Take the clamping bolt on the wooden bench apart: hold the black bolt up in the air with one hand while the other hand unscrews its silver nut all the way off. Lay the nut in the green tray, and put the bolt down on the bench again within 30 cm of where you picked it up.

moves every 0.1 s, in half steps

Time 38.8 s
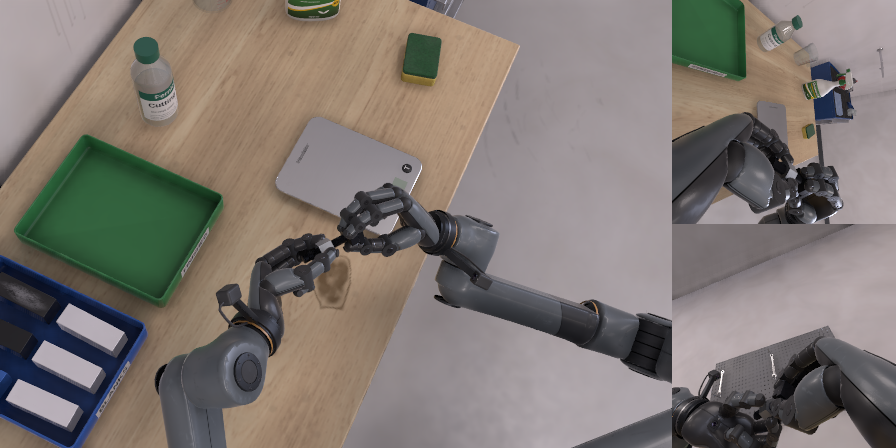C563 R521738365411495455480415548007t517537622i525561624m506560623r486543557e646792348 L512739360583500555542435436013t516466623i525436624m506438623r487460564e495760237

R500498500508500504500 L500500500492500496500t503475490r500500497
R500500500511500507500 L500500500489500493500t504475490i499515495r500500497
R500502500532500521500 L500500500468500479500t504482493i499512496m500508497r500500497
R500502500558498538500 L501498502444500463500t503484495m500507498r500500497
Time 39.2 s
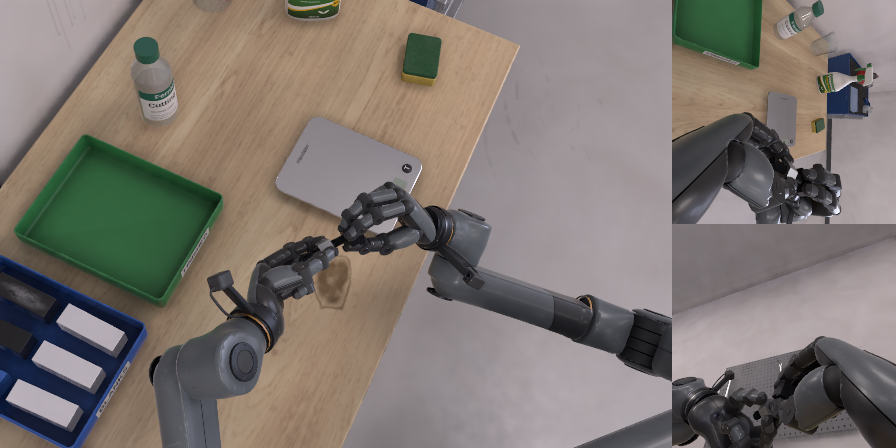C563 R521738365412493454490406532007t518537622i525561624m506560623r486543557e644790349 L512739360583500555533421449012t516466622i525436624m506439623r487460561e492755238

R499502503580498552500t502522491m500492497 L499500504423502449500i499511497
R497504505591498561500 L499500504410502442500t503481493i499512496m500507497r500499497e461384548
R497502505598498563500 L499500503413502444500t504478492i499513496m500508497
R497500503598498563500 L501498502421500450500t504476491i499514496m500509497
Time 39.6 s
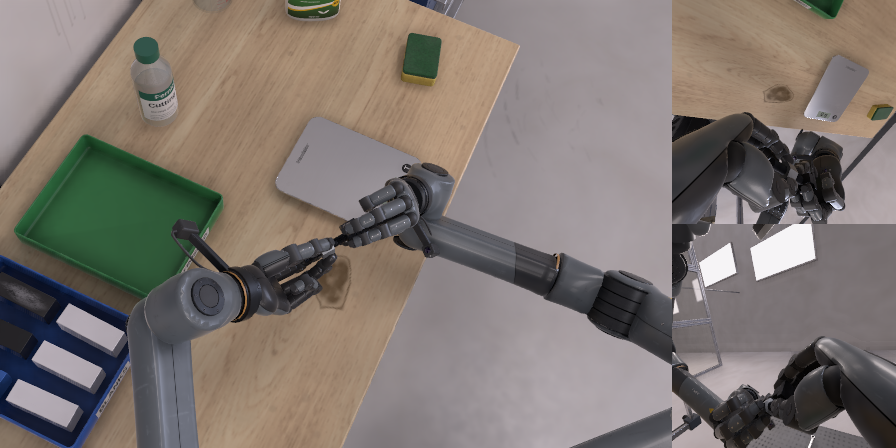C563 R521739366416489447533411467007t517537622i525561624m506560623r486543557e629778359 L512739361584499555495400506011t516466623i525437624m506440624r487459557e484733247

R496496501598498563500 L497496499432500457500t504477491r500499499e487444557
R496496501600498565500 L497498497437500459500t504478492i499513496
R497496503598500563500 L497500499428500452500t504480493i499513496m500508497r500498499
R497496505598500563500 L498502501415500443500t504483494i499512496m500507497
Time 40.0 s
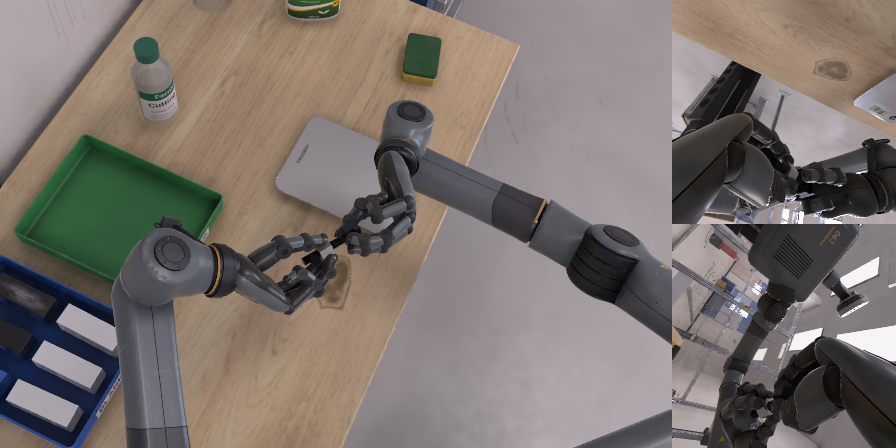C563 R520740365421491439561477424007t517537622i525561624m506560623r486543557e614753366 L511739360583499556463425555012t516466623i525436625m506440624r486457556e482728260

R500494506597498561500 L501502502407502439500t503485495i499510497m500506497
R502492506597498561500 L503502501405502438500t503486496i499509497m500505498
R503492503597500561500 L502502499407502437500t502487496m500504498
R503492501598500563500 L501502497406500435500t502487496
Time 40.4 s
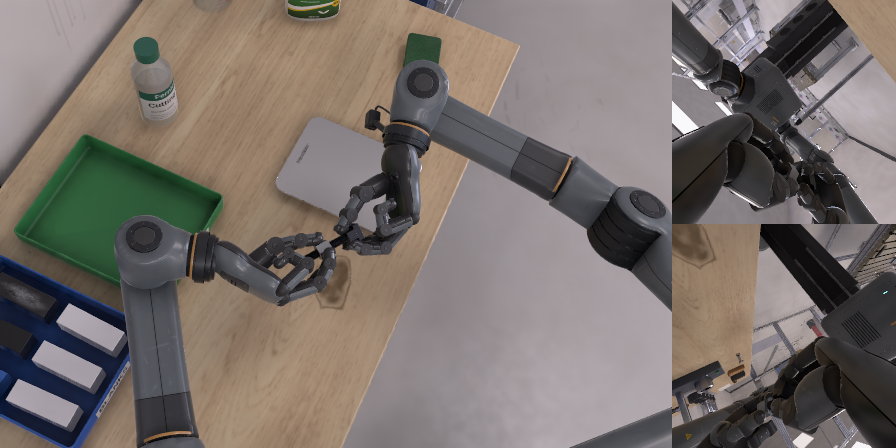C563 R520739366424500435553558438007t517537622i525561624m506561623r486543557e618740373 L511739360583500555445498583012t517467623i525437625m506440624r486457556e481739272

R503494501598500563500 L501502497404500436500t502487496m500503499
R503494501598500563500 L501502497404502436500e503514482
R504492501598502565500 L501502497404502436500
R504494501596502564500 L503502497406500435500
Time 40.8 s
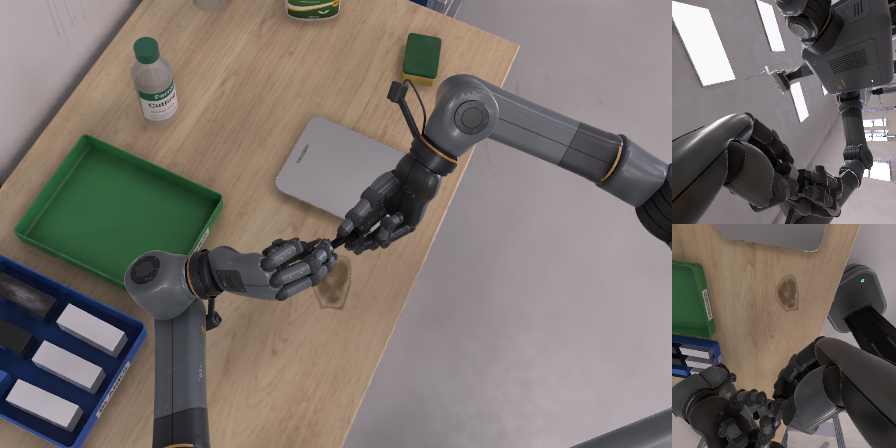C563 R520738367422510439513599499007t517537622i525561624m506560623r486543557e635736381 L511740360584501554463574556012t517467623i525437625m506440624r486457556e481742269

R506494498598500565500 L503502497404498434500
R505494496598500563500 L501500496404500436500
R505496496596502564500 L501498496407500437500
R506498498594502565500 L501500497406500435500
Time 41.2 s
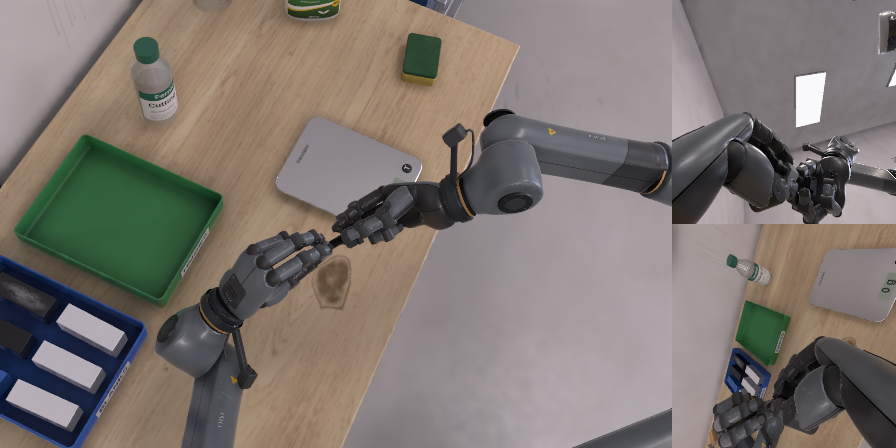C563 R520737366416513447470570564007t517537622i525561624m506560623r486543557e651736384 L511740360584500555506599491012t516468623i525437625m506440624r486457556e482733256

R508500498591500561500e554524498 L503500497406500435500
R509502495588500560500e539552490 L505498496405500438500
R509502495588500560500e527590479 L506500498403500439500
R507500496580500554500e515626462 L506500498410500442500e558362492
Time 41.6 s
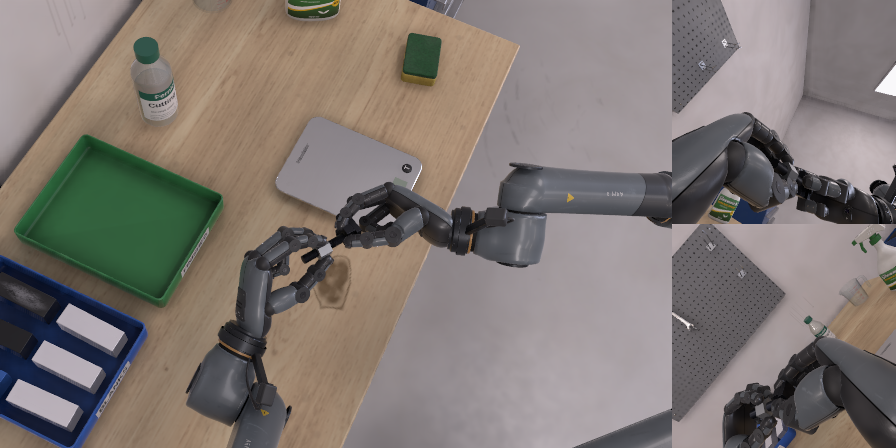C563 R521737366412508453453499588007t517537622i525561624m506561624r486543557e660746382 L511740359584500555545558432012t516467623i525437625m506440624r486457556e488706250

R505500496549500535500e506600465 L504502499444498461500
R504500499517502515500 L501500497479498486500
Lt504487496i499507498m500504498
hold
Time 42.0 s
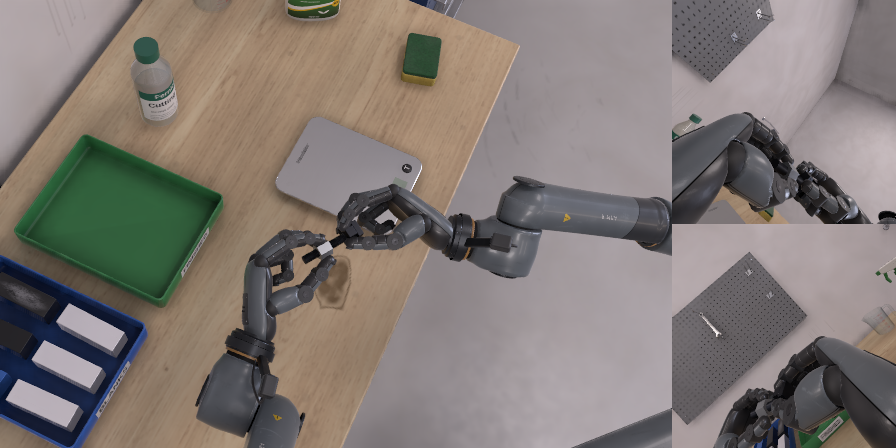C563 R521738365411506455454481587007t517537622i525561624m506561624r486543557e660759377 L511740359583499556551540424012t517467623i525437625m506440624r486457556e494695249

Lt503490497i499506498m500503498
R504498501495500497500 L504498499503502503500t500497499i500502499m500501500
R504498501490500495500e501496502 L504500501509502508500t499501500i500500499m500499500
R503498501474500483500e498484507 L500500500527500519500t499502500i500499500m500498500
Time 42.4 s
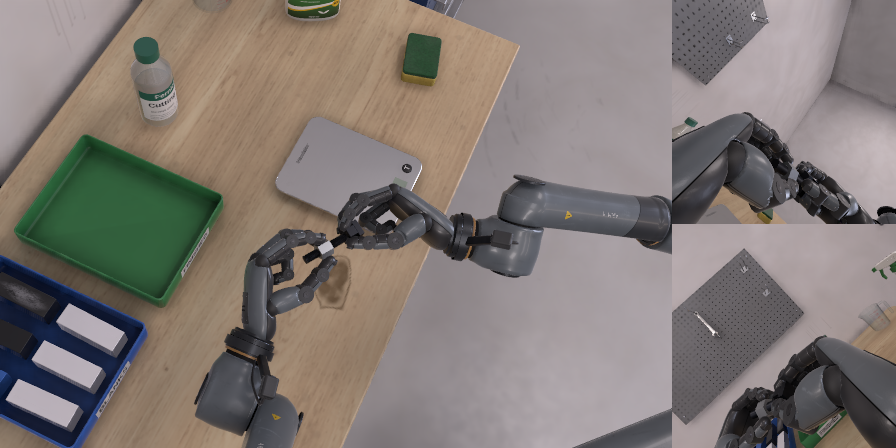C563 R521738366411506454454488588007t517537622i525561624m506561624r486543557e660759378 L511740359584500555549546426015t516469623i525435624m506439624r486457556e493696249

R499498503455500472500 L500500500548500531500t499502500i500499500m500498500
R497496503439500461500 L500500500569500545500t500502500i500498500m500498500
R497498503426500452500 L500500500585500555500t500506500i500495500m500494500r500501502
R497498503416500447500 L500500500590500558500t501509500i501492500m500489500r500502506
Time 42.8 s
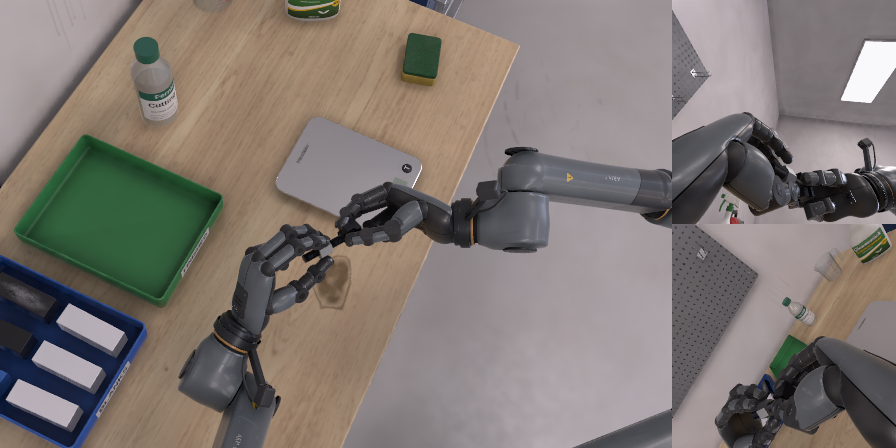C563 R521738366414511451459543581007t516537622i525560624m506561624r486543557e658748382 L511739359583500555524590464024t516473623i526431625m506434624r486457557e485716251

R499498503410500442500 L501500502592500559500i500495500r500503506
R499498503408500441500 L501500502590500559500m500496500r500502506
R499498503408498441500 L501500504590500559500r500501505e494574554
R499500503408498443500 L503500503590500559500
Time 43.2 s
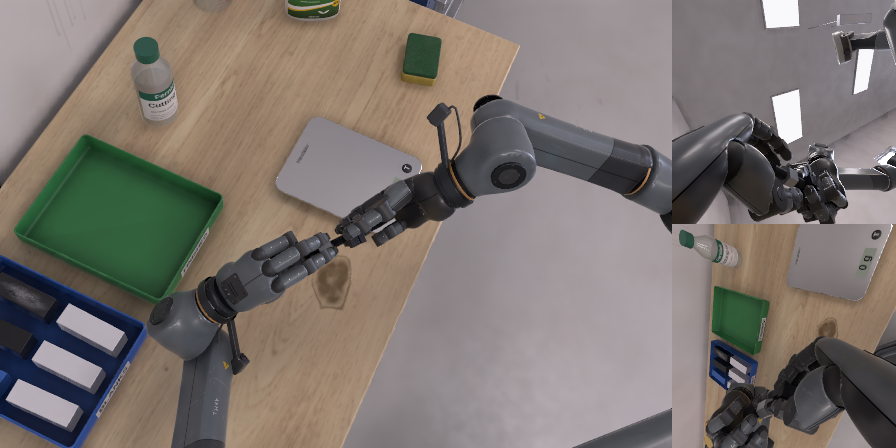C563 R521738367419512442491595531007t516537622i525561624m506561624r486543557e646741383 L511740360583499555481593530035t517479623i526428625m506427624r487460565e482738260

R499502503408500441500t504521492m500490495 L503498501590500559500
R498502501407500439500 L501496502591500561500r500500501
R499504498408500441500 L501496502589500562500e497496545
R499506498408500441500 L501496502591500561500
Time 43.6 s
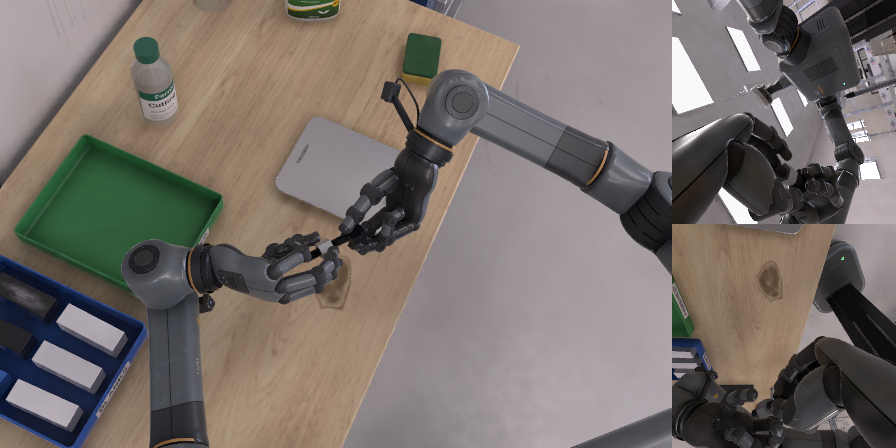C563 R521738367423505436535587465007t517537623i525561624m506561623r486543557e631739379 L511740361583499555449538577035t517479623i526428625m506427624r487460566e482743271

R501506497407500439500e431502467 L502496499591500561500
R501506496407500439500 L502496499590500559500
R501504496408502441500 L502496499591500561500
R501504496408500441500 L502496499591500561500
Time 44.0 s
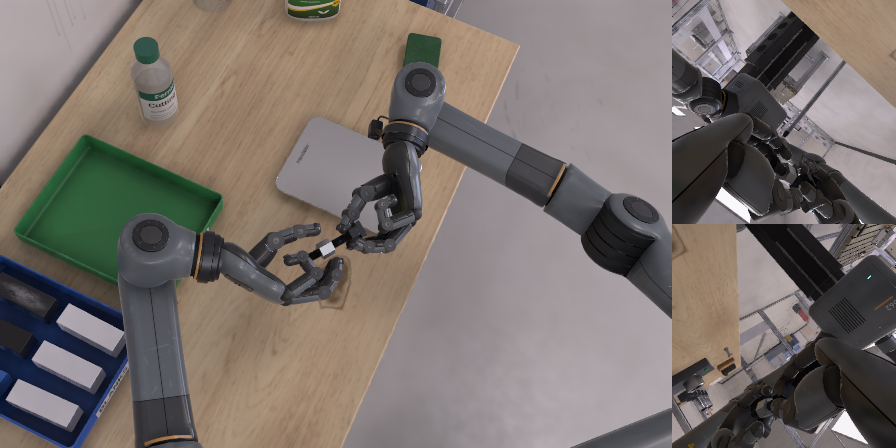C563 R521739367423496436561524425007t517537623i525561624m506561623r486543557e617742372 L511739361583499555450458576035t517479623i526428625m506427624r487460566e481738270

R503504495408500441500 L501496497588500560500e501448443
R504504492410500441500e509568481 L501498497585498557500
R504502492410500441500 L501498497580498554500e513446422
R505500494408502441500 L504498499569500545500
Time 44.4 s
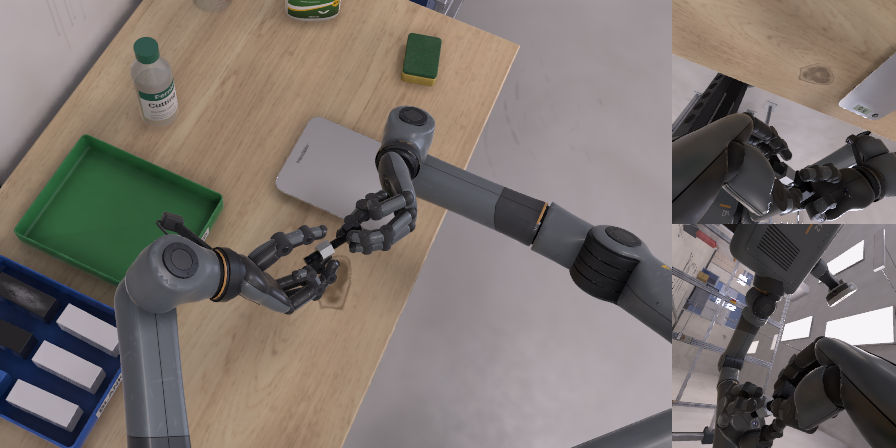C563 R521739366420490441554447435007t517537623i525561624m506561623r486543557e616755366 L511739360583499555478408532035t517479623i526428625m506427624r487460566e482727256

R505500494406502442500 L506500498561502539500
R505498496406502442500 L504502499564502543500
R503496497408502441500 L501500497575500550500
R503496495408500441500 L499498496584498553500
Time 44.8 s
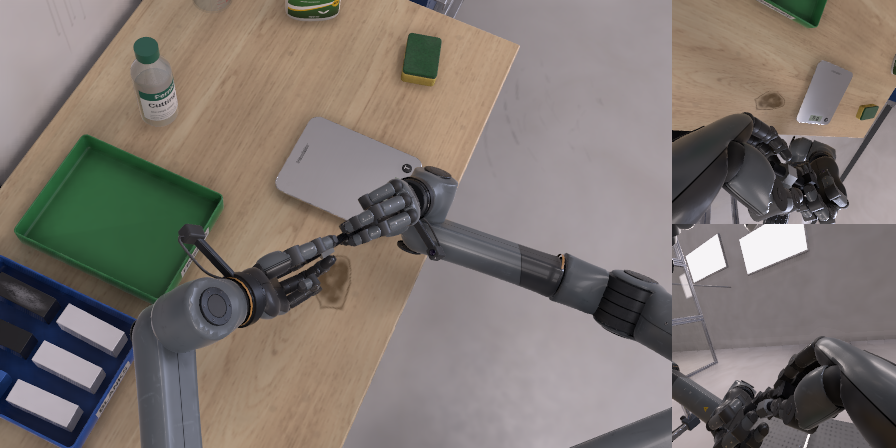C563 R521739366415490449518402490007t517537623i525560624m506560623r486543557e631778359 L512739360584500554512403481035t517479623i526428624m506427624r487460566e485734245

R505494494408502441500 L499498496590498558500
R505494494408502441500 L499498496592498559500
R503494497415502445500 L501498497585498555500
R502498499447502464500 L502500499553498534500
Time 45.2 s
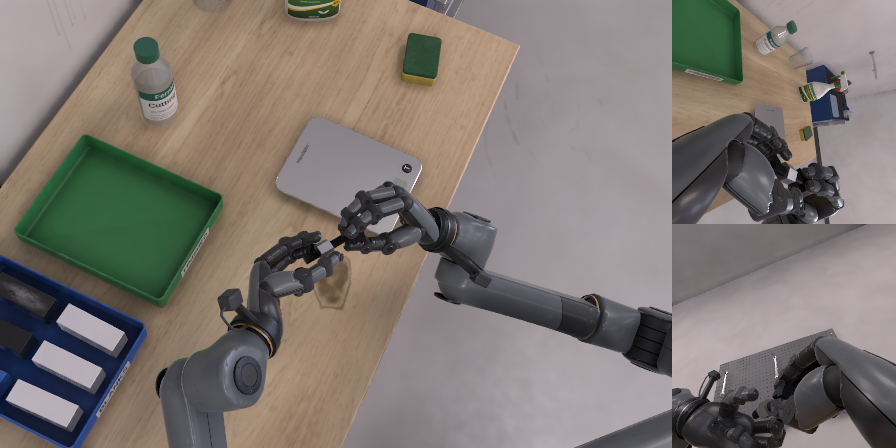C563 R522738365412495453481413546007t517537623i525560624m506560623r486543557e646790350 L511739360583500555544439434035t517479623i526428625m506427624r487460566e496760236

R502498499481502487500 L500502500519500513500
hold
hold
L502500499
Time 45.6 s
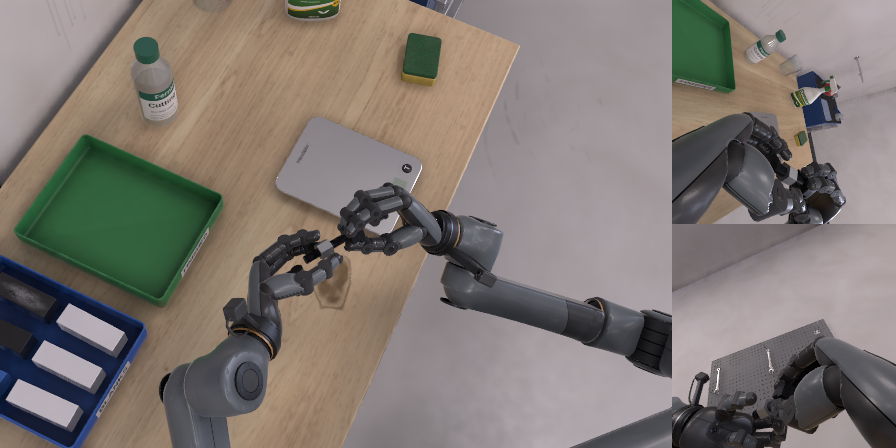C563 R522738365411496454476419553007t517537623i525560624m506560623r486543557e648791349 L511739360583500555547448429035t517479623i526428625m506427624r487460566e498764236

hold
R502498499503502501500 L502500499497500499500t500495500i500505500m500505500
R500500500505502503500 L502500499494500495500t500489500i499511500m500511500e492486496
R500500500506500505500 L502500499494500494500t500489500i499511500m500511500
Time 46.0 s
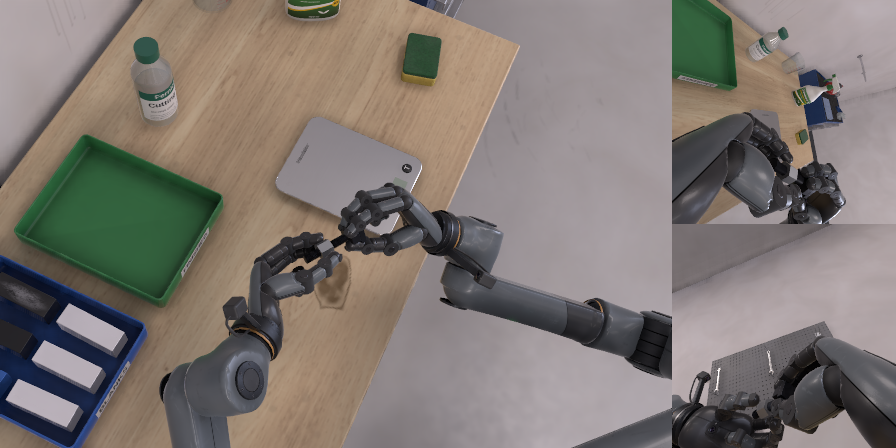C563 R522738365411496455477418552007t517537623i525560624m506560623r486543557e647791349 L512739360583500555546446430025t517474623i525433625m506432624r487460566e497763235

R500498500508500506500 L500498500494500495500t501494499i500503499m500503499
R500498500508500504500 L500498500492500496500t501488496i500505498m500503498r500500498
R500500500508500504500t503522491i500488495m499492496 L502498499492500496500t503478492i499510496m500507496r500500497
R502500499506500505500 L502500499494500495500t503478491i499513496m500509496r500500497
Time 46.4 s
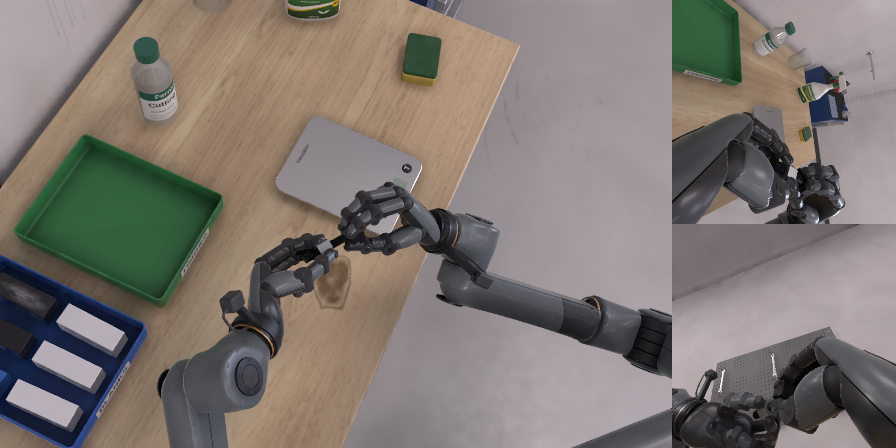C563 R522738365411496455480414547007t517537623i525560623m506560623r486543557e646791349 L512739360583500555544440433011t516465622i525435624m506440622r487460564e496760235

R503500501506500506500 L500500500494500495500t503477491i499516495m500510496r500500497
R501500502521500514500 L500500500479500486500t503481493m500508497r500500497
R501500502545500530500 L498498501453500471500t503486495i499513496m500505498r500500497
R499502503569500545500 L499500503431502455500r500500497
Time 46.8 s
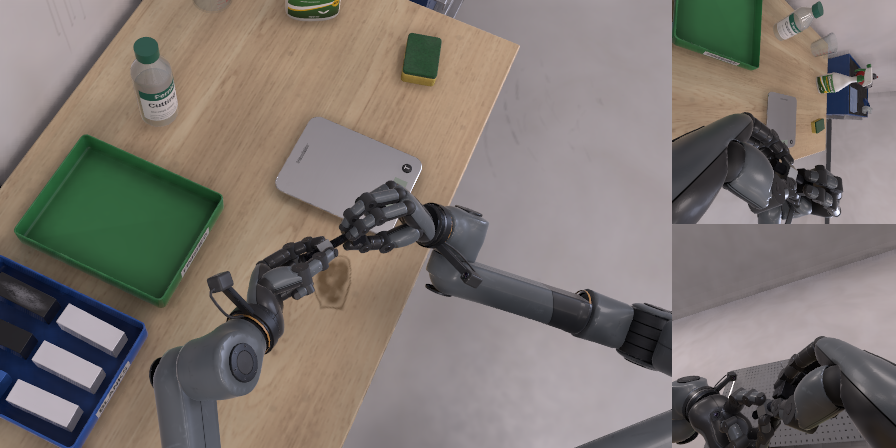C563 R522738365412492454495403525007t517537623i525561623m506560623r486543557e643789351 L512739360583500555533420450011t516466622i525436624m506440622r487460560e492753237

R499504503587498556500 L499500504415502443500t504484494m500505498r500500497
R499504504593498561500 L499500503410502442500t504480493i499513496m500507498r500499498e464384553
R497502503591498561500 L501500502419502448500t505477491i499515495m500508497r500499498
R499500503592498559500 L500498500429500453500t505476490m500508496r500499499
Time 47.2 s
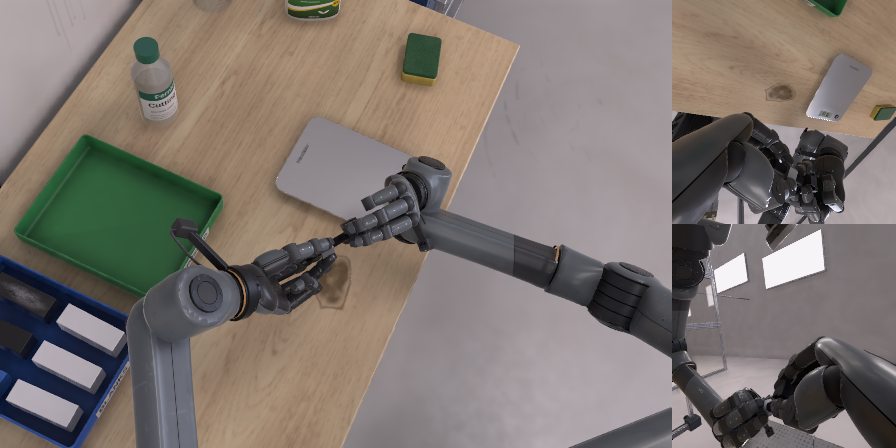C563 R521740366416488447537416461007t517537623i525560623m506560623r486543557e628774361 L512739360584499555493401508010t516466622i525437624m506441623r487459558e484730247

R498498501595498560500 L497498499439500461500t505477491r500499499
R496496501598498563500 L495498497439500461500t505478491r500499499
R497496503598500563500 L496500499428500452500
R498494507597500561500 L498502501415500445500t505479492i499514495m500507497r500499499
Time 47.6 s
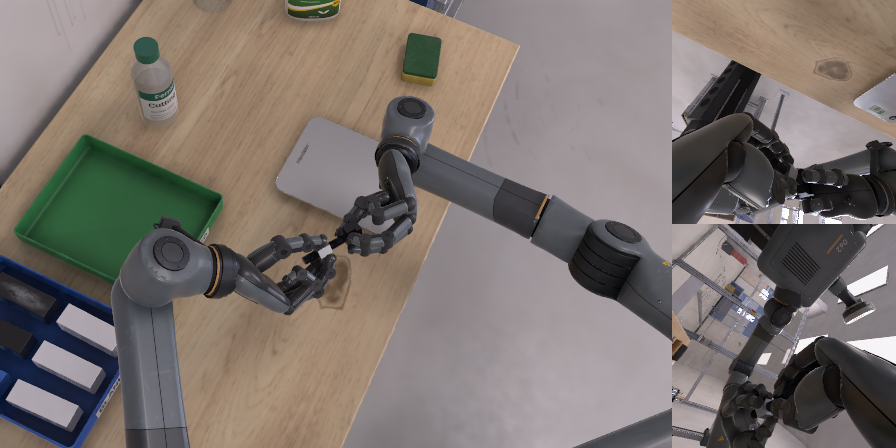C563 R520740366421491439562484423007t517537623i525561623m506560623r486543557e614751367 L511739360583499556463425554011t516466622i525436625m506441623r487458556e482726259

R501494508597498561500 L501502502410502441500
R502494506600498563500 L503502501404502436500t504480493
R504494505598500563500 L502504499404502436500t504481493
R505494503598502563500 L501502497404502436500
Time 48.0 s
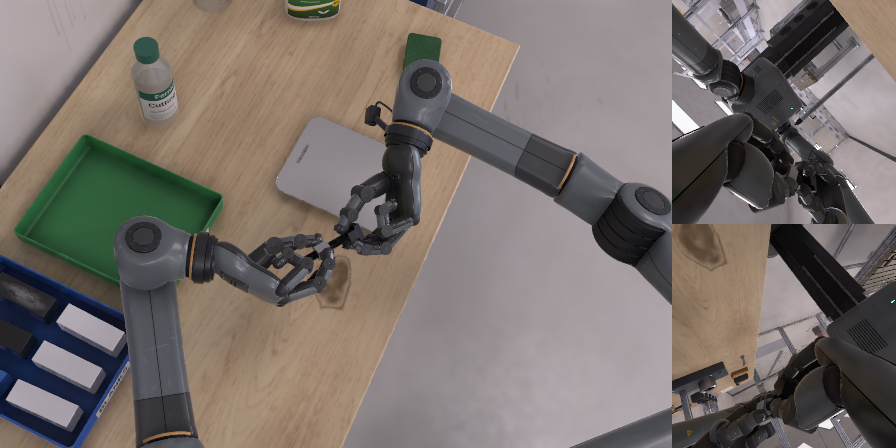C563 R520739367424500435550564442007t517537623i525561623m506561623r486543557e620739374 L511739360583500555445500583011t516466622i525437624m506441623r486457556e481737271

R505492503598502563500 L503502497404500434500t504481493i499513495m500506497
R505492503598502563500 L503504497404500434500t504482493
R504494501598502563500 L501504496406500435500e500502466
R504494501598502563500 L501502496406500435500
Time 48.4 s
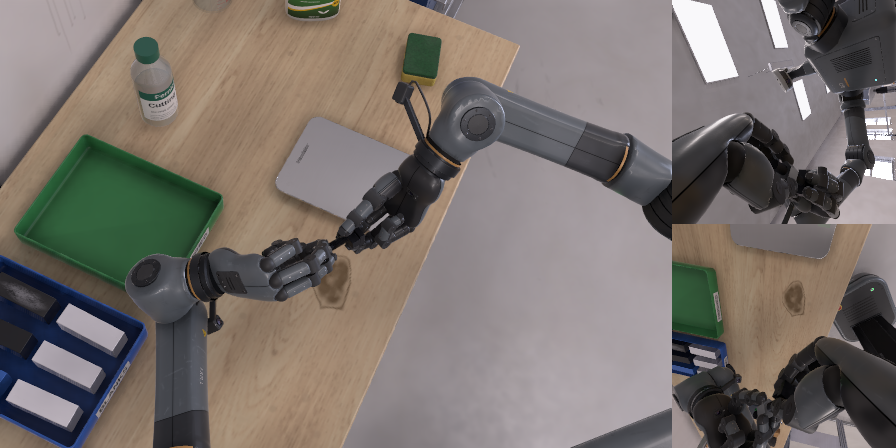C563 R520738367422510439509600505007t517537623i525561623m506561623r486543557e638735382 L511740360583500555463575555011t516467622i525437624m506441622r486457556e481741268

R506494500595502562500 L501500497404500436500t504479492m500506497
R506496500598502563500 L503500497401500433500
R508498499596502564500 L503500495404500434500
R510498497595500562500 L503500495406500435500
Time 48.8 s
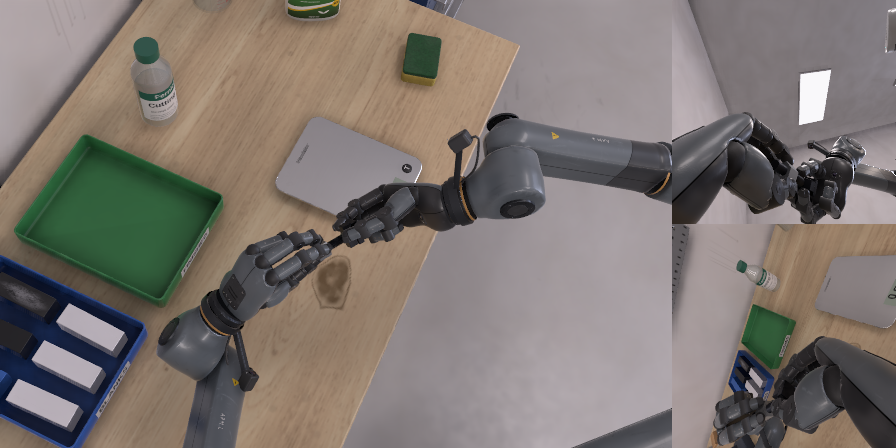C563 R520737366417512446471573562007t517537623i525561623m506561623r486543557e653736384 L511740360584500555503600496011t516467622i525437624m506441623r486457556e482731256

R510500497590500559500e547526496 L503500497404500436500t506478492i499514496m500507497
R508502499586500559500e536564488 L503500497404500436500
R508502498583500557500e523608474 L505500496404500436500
R508502498572502548500e511626461 L506500498415500445500t505481493i499514495
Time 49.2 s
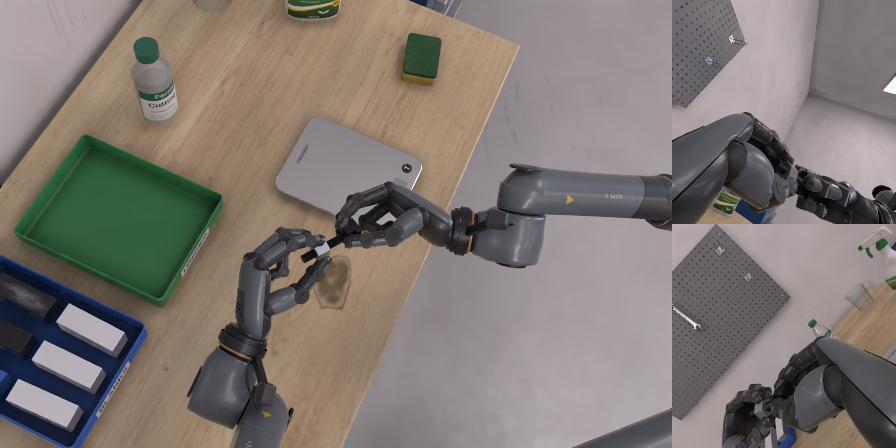C563 R521737366412508453452495588007t517537623i525561623m506561623r486543557e660748382 L510739359583499555547554430011t517466622i525436625m506441623r486457556e489704249

R508500499538502528500e507584470 L506500498453500471500t504483494i499513495m500506497e534436494
R506502500512502511500e504534486 Lt504484494
Lt504485495i499512496m500505498
hold
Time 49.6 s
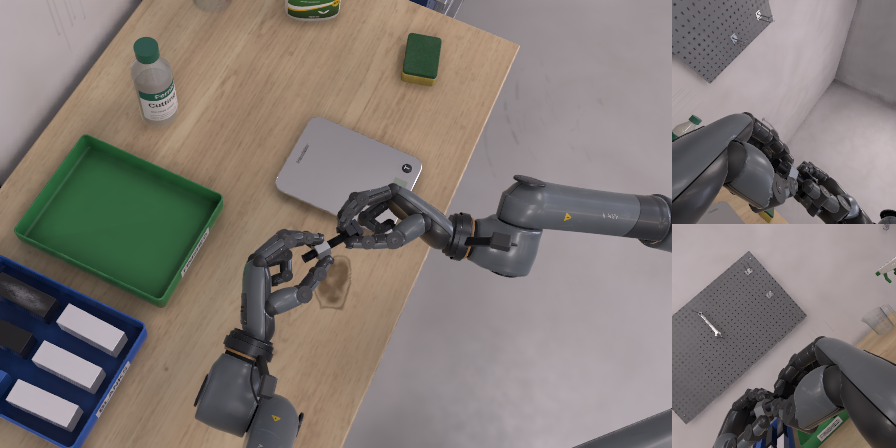C563 R521737366411506455454481587007t517537623i525561623m506561623r486543557e660758378 L510740359583499556551541424011t517466623i525436625m506441623r486457556e494696248

Lt504484495
R507498502496500501500 L506500498t502490497i499508498m500503498
R506498500493500498500e504502499 L506500498505502503500t500498500i500501500m500501500
R504500501485500492500e502498499 L504502499516502510500t500501500i500499500m500499500
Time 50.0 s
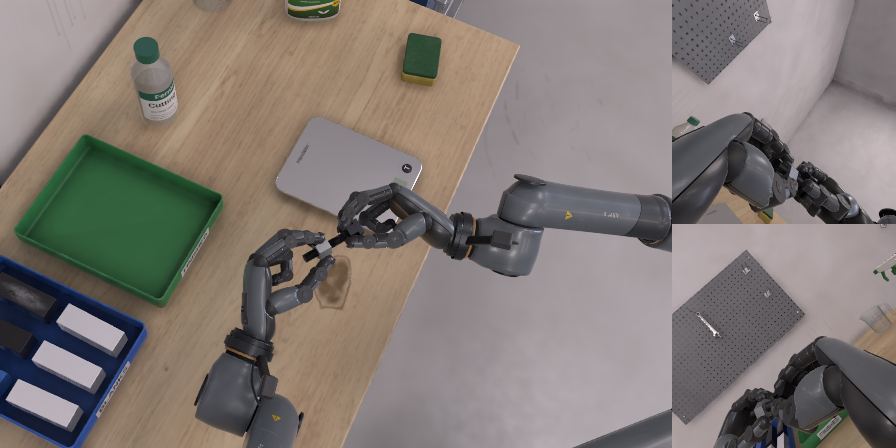C563 R521737366411506455454485588007t517537623i525561623m506561623r486543557e660758378 L511739359583499555550543425013t517467623i525435625m506440623r486457556e493696249

R503500501469500481500e499478509 L502502499534500523500t500501500i500499500m500499500
R501498502450500470500 L502502499554500537500t500502499i500499499m500498499
R501498502435500460500 L504500501573500550500t500503500i500499500m500498500
R499498504424500451500 L504500501588500558500t500508500i501494499m500491500r500501503
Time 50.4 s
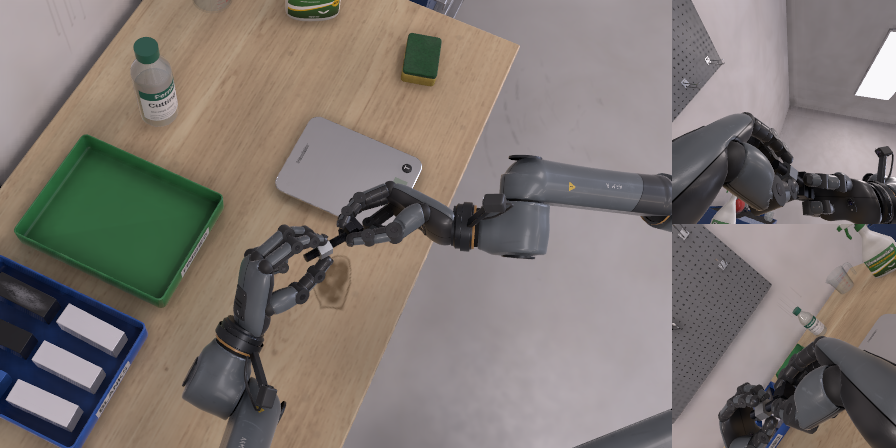C563 R521737366413510452456529585007t516537623i525561623m506561623r486543557e659749381 L511740359583500555531583454019t517470623i525432625m506437623r486457556e486711250

R497498505413500446500 L502500499592500559500t500509501i501492500m500488501r500501505
R499498503408500443500 L501500502592500559500t500507501i500496500m500490501r500501505
R500498500406498442500 L501500502590500559500m500496501r500501506
R500498500406498442500 L503500501591500561500t500502500m500500501r500501505
